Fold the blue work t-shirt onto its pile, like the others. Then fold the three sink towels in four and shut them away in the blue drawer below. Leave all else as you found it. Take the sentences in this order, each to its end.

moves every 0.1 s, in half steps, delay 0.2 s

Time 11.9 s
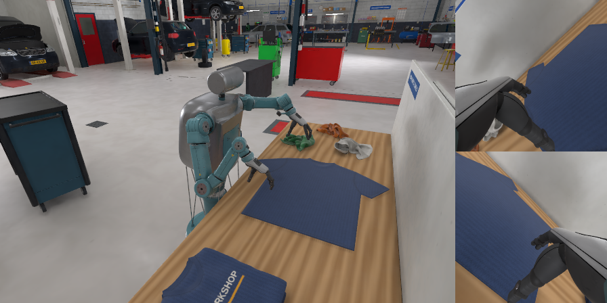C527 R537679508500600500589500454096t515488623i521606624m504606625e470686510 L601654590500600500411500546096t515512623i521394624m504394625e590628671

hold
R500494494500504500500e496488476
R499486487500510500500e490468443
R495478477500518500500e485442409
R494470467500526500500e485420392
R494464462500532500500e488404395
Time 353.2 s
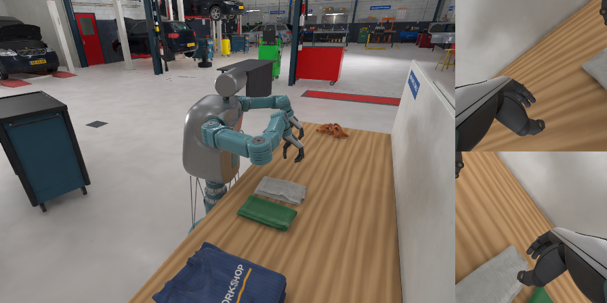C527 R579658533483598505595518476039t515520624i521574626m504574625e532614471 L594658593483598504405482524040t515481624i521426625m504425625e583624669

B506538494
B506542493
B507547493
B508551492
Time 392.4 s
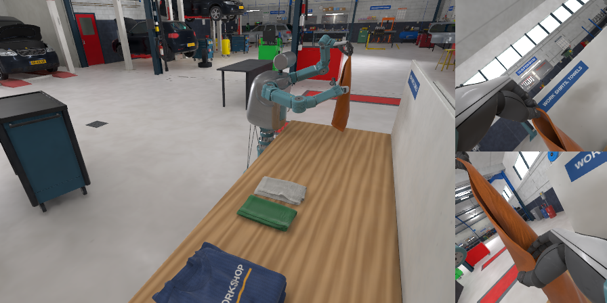C527 R705620724496526597600500504041t515519624i521575625m504575625e616626656 L717559732548577457444564552000t516459625i522451625m508450625e699593810

hold
hold
hold
hold
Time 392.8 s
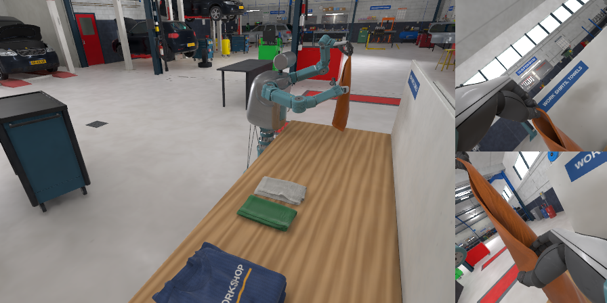C527 R705620724496526597600500504041t515519624i521575625m504575625e616626656 L717559732548577457444564552000t516459625i522451625m508450625e699593810

hold
hold
hold
hold
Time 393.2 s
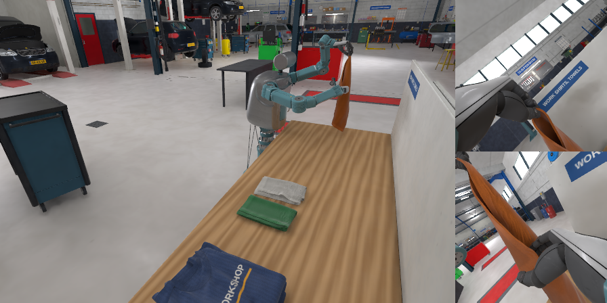C527 R705620724496526597600500504041t515519624i521575625m504575625e616626656 L717559732548577457444564552000t516459625i522451625m508450625e699593810

hold
hold
hold
Rt500503500i500497500m500497500
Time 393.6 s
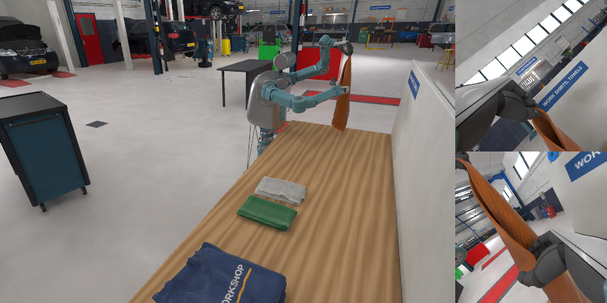C527 R705620724496526597600500504041t515519624i521575625m504575625e616626656 L717559732548577457444564552000t516459625i522451625m508450625e699593810

Rt500505500i500495500m500495500
hold
Rt500504500i500496500m500495500
Rt500503500i500496500m500495500
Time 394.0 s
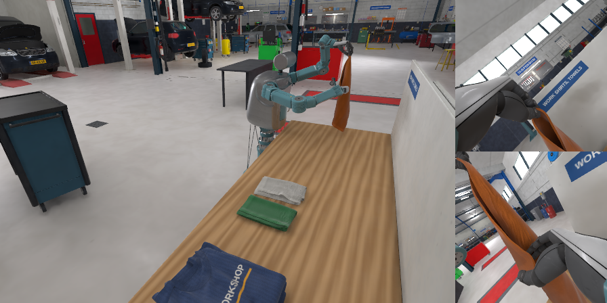C527 R705620724496526597600500504033t515523624i521571625m504571625e616626656 L717559732548577457444564552000t516459625i522451625m508450625e699593810

Rt500503500i500496500m500495500
Rt500503500i500496500m500495500
Rt500503500i500496500m500495500
Rt500503500i500496500m500495500
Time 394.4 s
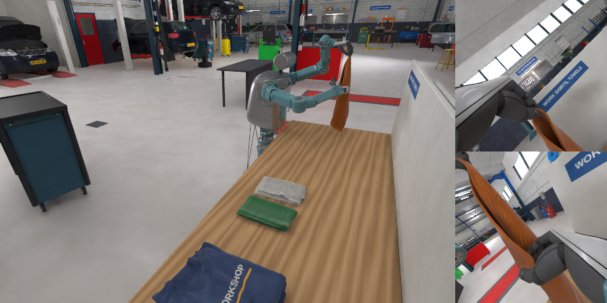C527 R705620724496526597600500504025t515526624i521567625m504566625e616626656 L717559732548577457444564552000t516459625i522451625m508450625e699593810

Rt500503500i500495500m500495500
Rt500504500i500495500m500495500
Ri500495500m500495500
Rt499504500i500495500m500495500
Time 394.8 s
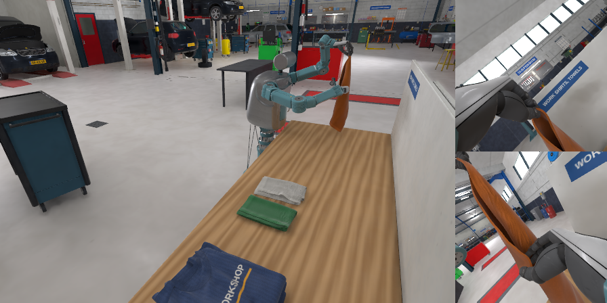C527 R705620724496526597600500504016t516529624i521561625m504560625e616626656 L717559732548577457444564552000t516459625i522451625m508450625e699593810

Rt499504500i500495500m500495500
Ri500495500m500495500
Rt500504500i500495500m500495500
Rt500504500i500495500m500495500
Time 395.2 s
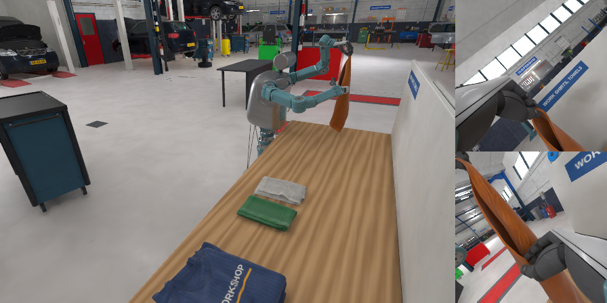C527 R705620724496526597600500504006t515534624i521556626m504554625e616626656 L717559732548577457444564552000t516459625i522451625m508450625e699593810

Rt500504500i500494499m500495500
Rt500505500i500494499m500496500
Rt500506500
Rt500505500
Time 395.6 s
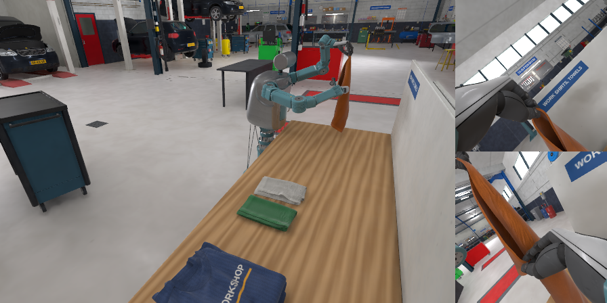C527 R705620724496526597600500504000t515536625i522551626m504549626e616626656 L717559732548577457444564552000t516459625i522451625m508450625e699593810

Rt502518494i498488495m501493496
Rt504532485i497479490m501488493
Rt505541478i496472485m502485491
hold
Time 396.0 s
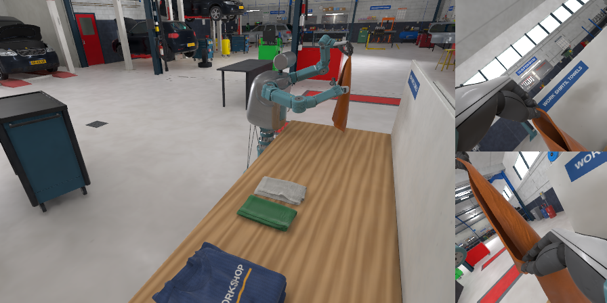C527 R705620724496526597600500504000t515538625i521550626m505548626e616626656 L717559732548577457444564552000t516459625i522451625m508450625e699593810

R503500500
hold
hold
hold
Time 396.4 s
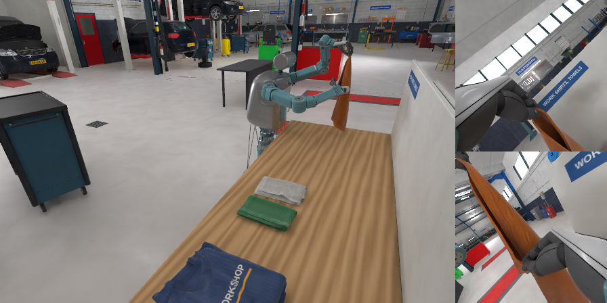C527 R706620724496526597600500504000t515539625i521548625m503547625e616626656 L717559732548577457444564552000t516459625i522451625m508450625e699593810

R500500500
hold
hold
hold
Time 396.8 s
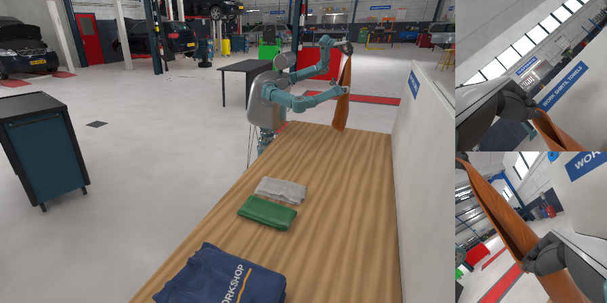C527 R706620724496526597600500504000t515539625i521548625m503546625e616626656 L717559732548577457444564552000t516459625i522451625m508450625e699593810

hold
hold
hold
hold
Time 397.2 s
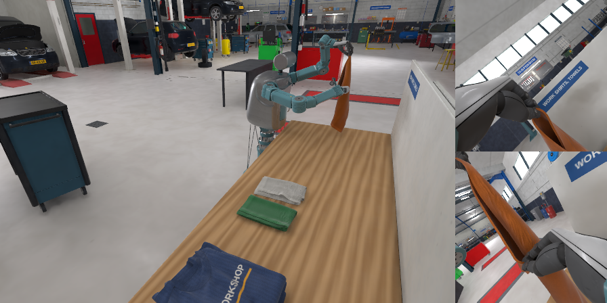C527 R706620724496526597600500504000t515539625i521548625m503546625e616626656 L717559732548577457444564552000t516459625i522451625m508450625e699593810

hold
hold
hold
R490494490494502497500 L500502503500494500500
